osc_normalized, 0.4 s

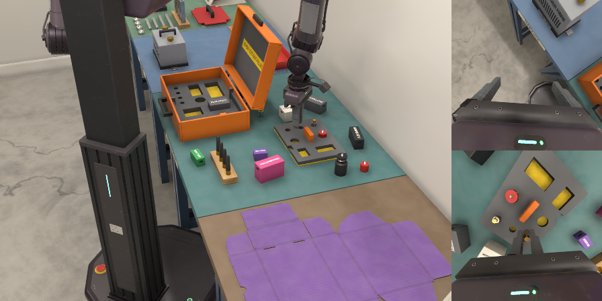R 254 -442 865, 1 0 -100, -100 9 -1, 14. L 338 336 969, 34 0 -94, 0 -100 0, 110. Base. Camera -1229 -908 1817, 74 36 -57, 42 -91 -3

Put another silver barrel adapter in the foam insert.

[0.218, -0.001, -0.038, 0.003, 0.007, -0.001, 0.99, 0.000, 0.000, 0.000, 0.000, 0.000, 0.000, -1.00, 0.000, 0.000, 0.000]
